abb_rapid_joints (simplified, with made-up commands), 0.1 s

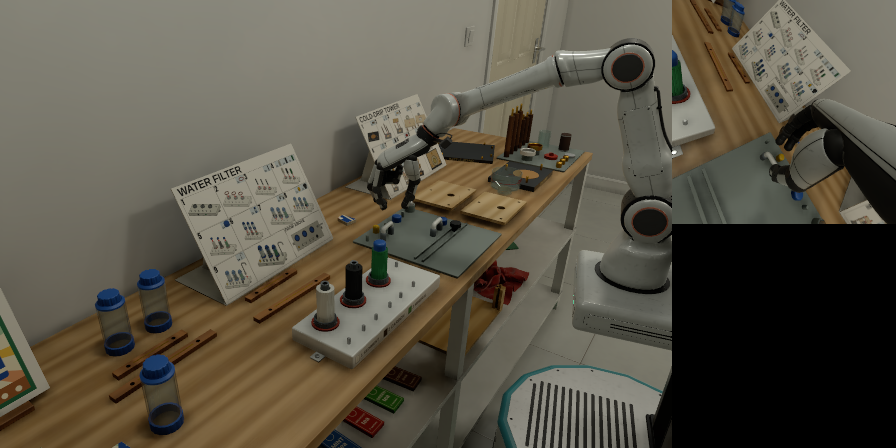R joints 3 13 103 16 37 -48, 683 34 907, 0 1 -100, 95 30 0, 38, tips 21 37 177, 34 96 178, 9 96 178, -14 57 94, -30 55 84. Torso joints 386. Base. Camera 296 1364 1517, 35 -83 -44, -92 -39 0
MoveAbsJ [3.4,12.9,103.1,16.0,36.6,-48.2], v10, fine, tool0;
g_MoveTo 37.9;
Set_thumb [21.3,36.9,176.8];
Set_index [33.8,96.0,178.0];
Set_middle [9.3,96.3,178.3];
Set_ring [-14.3,56.7,94.0];
Set_little [-30.0,55.4,84.2];
Set_torso [386.1];
Set_base [0.0,0.0,0.0];

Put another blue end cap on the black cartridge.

MoveAbsJ [8.6,15.3,102.4,18.0,34.4,-50.2], v400, fine, tool0;
g_MoveTo 38.0;
Set_thumb [20.7,37.6,176.8];
Set_ring [-14.4,56.7,93.8];
Set_little [-29.5,55.3,84.3];
